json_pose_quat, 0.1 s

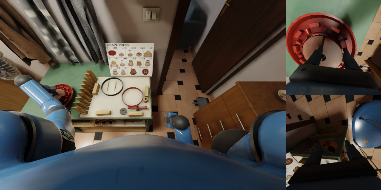R 286 -179 57, 34 6 -94, -94 7 -33, 74. L 438 695 91, 0 3 -100, -100 4 0, 66. Base. Head 0 61. Camera 96 0 760, 49 0 -87, 0 -100 0
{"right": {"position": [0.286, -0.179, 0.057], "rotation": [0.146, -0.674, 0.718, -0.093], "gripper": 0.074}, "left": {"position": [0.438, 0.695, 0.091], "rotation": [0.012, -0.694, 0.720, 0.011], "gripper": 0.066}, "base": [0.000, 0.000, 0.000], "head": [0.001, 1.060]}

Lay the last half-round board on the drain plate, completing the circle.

{"left": {"position": [0.439, 0.696, 0.087], "rotation": [0.012, -0.703, 0.711, 0.011], "gripper": 0.055}}
